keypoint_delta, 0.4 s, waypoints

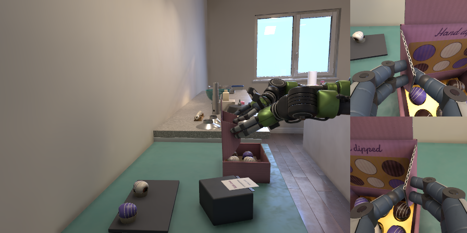R 240 219 1049, -87 50 -2, -2 0 100, 0, tips 0 -8 143, 12 9 146, -12 6 144. L 199 219 853, -78 50 37, 43 0 91, 0, tips 0 8 144, 12 -9 146, -12 -6 144. Base. Camera 394, -1 18 98, 100 4 0

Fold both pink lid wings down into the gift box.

R530525491500500498500500498t500514493i500482493m500496499 L529520499502500502502500502t500485492i500520491m500506497 B500500500
